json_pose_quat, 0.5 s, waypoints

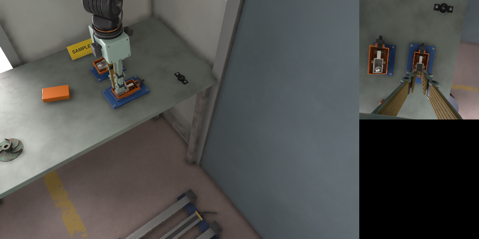R 674 420 61, 0 0 -100, 0 -100 0, 17. Camera 403 -267 835, 38 44 -81, 80 -59 6
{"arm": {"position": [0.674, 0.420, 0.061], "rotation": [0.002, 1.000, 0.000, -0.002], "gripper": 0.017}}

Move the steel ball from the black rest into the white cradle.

{"arm": {"position": [0.674, 0.420, 0.056], "rotation": [0.002, 1.000, -0.001, 0.000], "gripper": 0.014}}
